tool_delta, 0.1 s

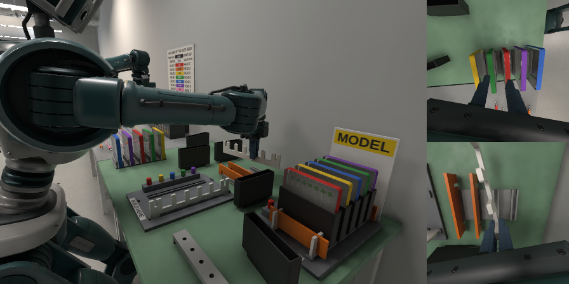R 152 269 746, 3 100 2, 69 -3 73, 6. L -291 137 899, -1 100 0, -97 -1 -26, 30. Base. Camera 358, 0 28 96, 100 -1 0

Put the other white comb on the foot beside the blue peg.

R512471496499500482494 L500500500 B500500500
